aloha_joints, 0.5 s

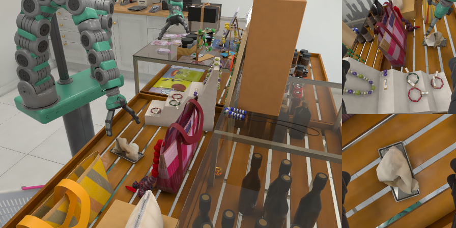R joints -16 6 -10 34 26 3 104, 549 -126 160, 39 -10 -91, -24 -97 0, 126, tips 0 -74 145, 12 73 147, -12 73 147. L joints 28 2 26 25 11 25 -28, 499 312 467, 47 -76 -45, -88 -33 -35, 126, tips 0 75 145, 12 -74 147, -12 -74 147. Camera 1310 -810 850, -50 69 -53, 80 59 0
[0.481, 0.032, 0.462, 0.432, 0.188, 0.438, -0.482, 1.00, 0.000, 0.075, 0.145, 0.012, -0.074, 0.147, -0.012, -0.074, 0.147, -0.273, 0.100, -0.169, 0.588, 0.448, 0.051, 1.812, 1.00, 0.000, -0.074, 0.145, 0.012, 0.073, 0.147, -0.012, 0.073, 0.147]

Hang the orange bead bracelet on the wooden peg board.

[0.480, 0.032, 0.462, 0.432, 0.189, 0.438, -0.482, 1.00, 0.000, 0.075, 0.145, 0.012, -0.074, 0.147, -0.012, -0.074, 0.147, -0.280, 0.075, -0.168, 0.569, 0.449, 0.037, 1.787, 0.73, 0.000, -0.057, 0.146, 0.012, 0.051, 0.147, -0.012, 0.051, 0.147]
